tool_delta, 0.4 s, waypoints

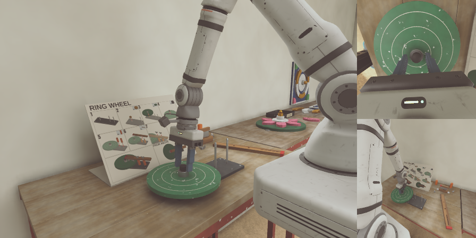R 7 296 688, -11 99 -10, -65 0 76, 44. Base. Camera 370, -1 20 98, 100 3 0

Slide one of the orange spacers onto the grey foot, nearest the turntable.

R502500487499500500504 B500500500
